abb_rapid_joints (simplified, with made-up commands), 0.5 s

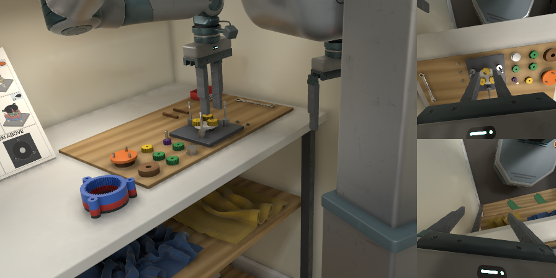R joints 6 38 -22 121 39 -107 36, 415 -316 32, 0 0 -100, 0 100 0, 128. L joints 66 11 -89 89 66 -86 102, 554 -35 87, 0 1 -100, -38 92 1, 37. Torso joints 805. Base. Camera -481 466 486, 83 -39 -39, -45 -89 -7
T_ROB_R: MoveAbsJ [5.6,38.1,-21.7,120.9,39.2,-106.5,36.3], v10, fine, tool0;
T_ROB_R: g_MoveTo 128.0;
T_ROB_L: MoveAbsJ [65.9,10.7,-89.4,89.2,66.3,-86.2,101.6], v10, fine, tool0;
T_ROB_L: g_MoveTo 36.7;
Set_torso [804.8];
Set_base [0.0,0.0,0.0];

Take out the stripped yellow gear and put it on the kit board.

T_ROB_L: MoveAbsJ [64.9,10.6,-89.8,88.2,65.2,-85.2,101.1], v30, fine, tool0;
Set_base [0.0,-0.1,0.0];
